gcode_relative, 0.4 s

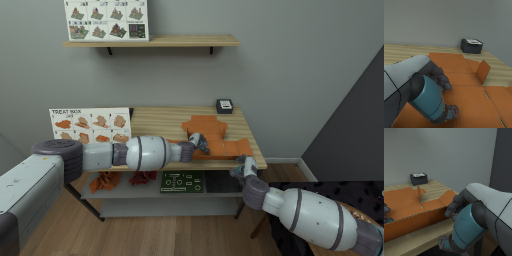R 604 -242 39, 58 28 -77, 68 -69 26, 48, tips 21 24 154, 30 92 155, 6 92 155. L 759 -92 25, 25 -57 -78, -97 -21 -15, 41, tips 25 -29 153, 30 -89 155, 7 -92 154. Base. Camera 124 0 707, 76 -1 -65, -1 -100 0

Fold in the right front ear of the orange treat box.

T1 G91 G1 X37.1 Y-2.3 Z13.5 A-6.0 B0.8 C16.9 S48.0
T2 G91 G1 X0.0 Y0.0 Z0.0 A0.0 B0.0 C0.0 S43.5
T2 M100 (thumb) -0.1 1.2 0.0
T2 M100 (index) 0.0 -1.3 0.0
